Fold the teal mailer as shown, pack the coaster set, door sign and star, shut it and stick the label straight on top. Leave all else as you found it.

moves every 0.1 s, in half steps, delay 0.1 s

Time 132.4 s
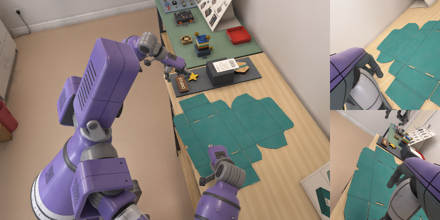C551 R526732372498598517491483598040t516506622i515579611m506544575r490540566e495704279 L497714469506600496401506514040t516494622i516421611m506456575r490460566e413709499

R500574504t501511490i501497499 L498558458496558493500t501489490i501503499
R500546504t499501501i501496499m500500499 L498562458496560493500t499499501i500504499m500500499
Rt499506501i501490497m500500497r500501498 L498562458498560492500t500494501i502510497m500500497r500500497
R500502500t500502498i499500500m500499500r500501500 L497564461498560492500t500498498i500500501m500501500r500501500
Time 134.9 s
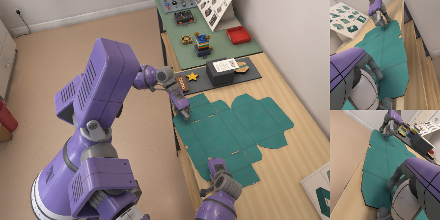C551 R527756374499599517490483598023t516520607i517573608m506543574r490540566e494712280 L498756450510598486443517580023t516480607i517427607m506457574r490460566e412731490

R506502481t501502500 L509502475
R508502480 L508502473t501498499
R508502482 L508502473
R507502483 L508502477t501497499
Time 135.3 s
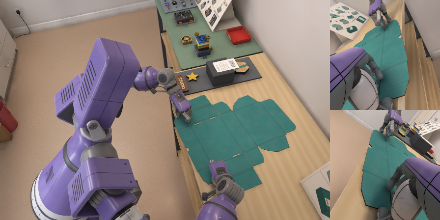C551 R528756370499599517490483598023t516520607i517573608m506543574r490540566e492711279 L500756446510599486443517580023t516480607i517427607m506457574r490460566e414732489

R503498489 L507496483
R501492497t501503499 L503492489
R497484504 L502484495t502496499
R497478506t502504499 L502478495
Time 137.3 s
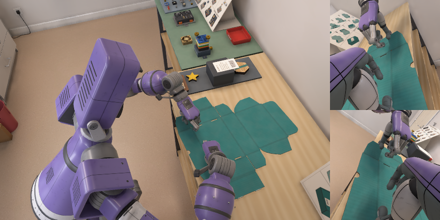C551 R522743386498599517490483598021t517522607i517573608m506543574r490540566e500712288 L507743425510598486443517580021t517478606i517427607m506457574r490460566e433734483

R494538514 L505538484
R495536512 L504534491
R497530506 L502530495
R499524503 L503524496
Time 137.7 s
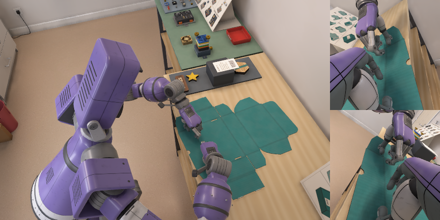C551 R520752390498598517490483598022t517521607i517573608m506543574r490540566e500716290 L509752421510598486443518580022t517478606i517427607m506457574r490460566e433737480

R500514500 L501514497
L500506500
R500500500
hold
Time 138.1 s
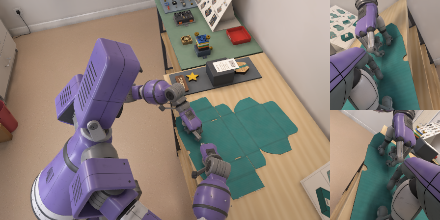C551 R520756391498598517490483598022t517521607i517573608m506543574r490540566e500717290 L509756420510598486443518580022t517478606i517427607m506457574r490460566e432739479

hold
R501494497t499497500i500502500 L499494503t499504500i499498500
R509460484t499496500i500503500 L496460518i500498500
R521426471 L495426537
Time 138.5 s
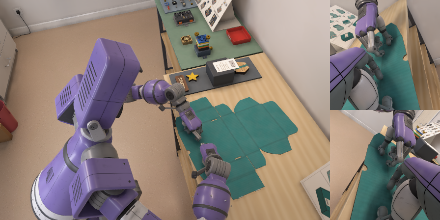C551 R520755391498598517490483598023t517521607i517573608m506543574r490540566e500717290 L509755420510598486443517580023t517479606i517427607m506457574r490460566e432739480

R541422458t500499500 L503422557
R563436453500502500500t500503500i500498500e502464487 L515436576t500498500i500502500
R581454457500506500500t500503499i500497499 L532452585501496502500t500499500
R590470468500510500500t500502500i500498500 L545468585501488502500t501495499i501505499m500500498r500500498
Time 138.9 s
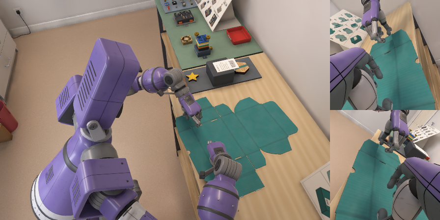C551 R529740382499598518491482598026t516519607i517575608m506543574r490540566e500710287 L510741432511598486443518580026t516482606i517426607m506457574r490460566e433731485

R596490485500520500500t500502499i500498499 L562490578500478500500t501500500i500501500m500499500r500500501
R599506499500530500500t501505499i501495499m500500497r500500498 L574506567500470500500t500497500i500503500m500500499r500500499
R604516508498536501500t500499500i500499500m500501500r500501500 L584516564500464500500t500500501i499498501m500500501r500500501
R603520511499536498500t500499501i499502501m500500501 L584520560502464499500
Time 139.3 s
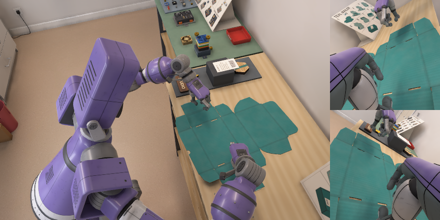C551 R549737378501598518504482598020t516522606i517571607m506543573r490540566e504709291 L523737448512598487432517571022t517479606i517429607m506456574r490460566e438726485

R601524512499536498500i499503501r500500501e523502544 L585524557502464499500i500498500
R598530514499536498500e523502547 L583530553502466499500
R582542518499522498500e522508554 L573542540502478499500
R561550522e518514556 L559552525
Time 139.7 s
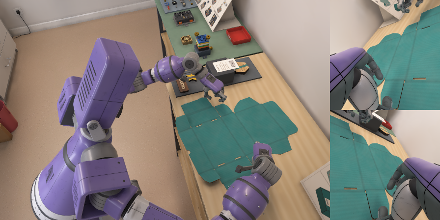C551 R570742380504599517529483594022t516521607i517573608m506543574r490540566e509710301 L540742461514599490416517552022t516479607i517427607m506456574r490460566e446724482

R535538515 L535538511
L513514502
R500500500501502497500
hold
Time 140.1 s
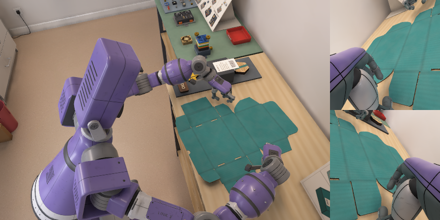C551 R579749383505599516532483593022t516521607i517573608m506543574r490540566e512712309 L548749464514599491414517549022t516479607i517427607m506456574r490460566e451724478

hold
R501520497 L499520503
R500538496 L499536503
R499540498 L500540500
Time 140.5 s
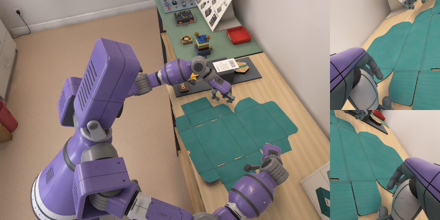C551 R579750383506598517533482593022t516521607i517573608m506543574r490540566e511712309 L548750464515599492414517548022t516479607i517427607m506456574r490460566e451725478

R501530502 L500530500
R501518502 L500518500
hold
hold
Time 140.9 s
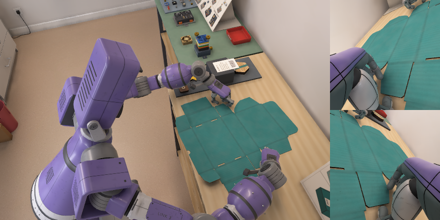C551 R579756383506598517533482593022t516522606i517573608m506543574r490540566e510715310 L548757465515599491414517548022t516479606i517427607m506456574r490460566e450728477

R498504508 L502504492
R494504514t501499500 L506504486
hold
L502502492
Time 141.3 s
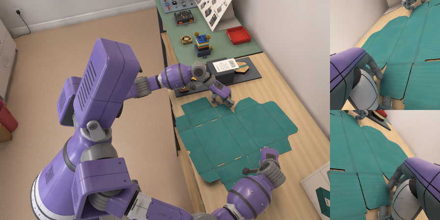C551 R578757384506598516533483593022t515521606i517573608m506543574r490540566e511715310 L549757463515599492414517548022t516479606i517427607m506456574r490460566e450728476

R498500505 L503500494t502500500
R498496505t503500501 L503496494
R497488506 L503486494499500498500
R497478506 L502478492t503499499
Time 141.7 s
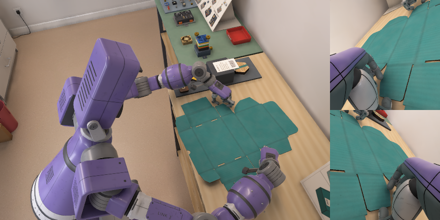C551 R578756384506599516533483593023t515520606i517573608m506543574r490540566e511715310 L549756463515599492414517549023t515480607i517427607m506456574r490460566e451728476

R497470511t504502499 L503470489
R494466514 L506466486
R492466520 L508466480t504498499
R491466525t504503499 L509466475
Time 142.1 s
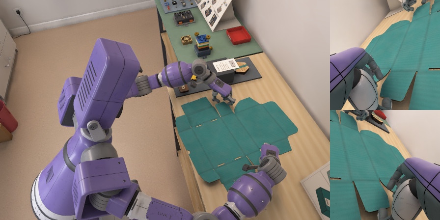C551 R578751385506598516533483593024t515519607i517573608m506543574r490540566e511713310 L549751462515598492414517548023t515480607i517427607m506456574r490460566e451726477

R487470532t504504499 L511470469
R487476532t504504499 L511476469t504498500
R492490523 L508488477
Rt504503500
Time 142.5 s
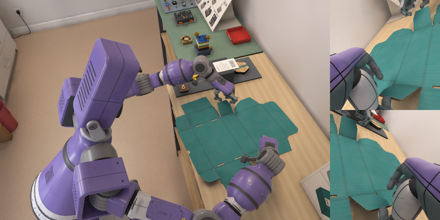C551 R576744390506598516533482593023t516520606i517573608m506543574r490540566e512710311 L551744458516598492414518549022t516479605i517427607m506456574r490460566e454723476

R497506506 Lt503499501
hold
Rt502502501 Lt503499502
Rt502501502 Lt502500502
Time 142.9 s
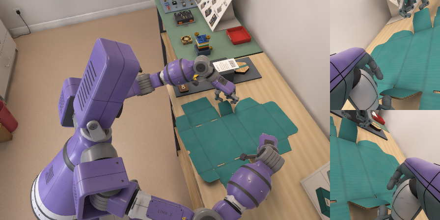C551 R576743391506598516533482593021t518522605i517573608m506543574r490540566e513710312 L551743457515598492414518548021t517478605i517427607m506456574r490460566e455723475

R498506508 L502504492
R492498518e501494502 L508498480t502500502
R486492530t501500503e504490507 L513492468t502501503
R487494534 L514492463
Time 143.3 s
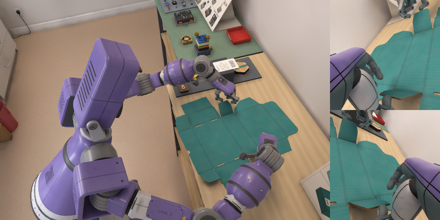C551 R575742392506598516533482593021t517522605i517573608m506543574r490540566e513709312 L552742456515598492414518548021t517478605i517427607m506456574r490460566e455723475

R487500534 L513500466
R487510534 L512510467
R487520534t501498503 L513518466
R488532533t500496503 L513532466t501503503
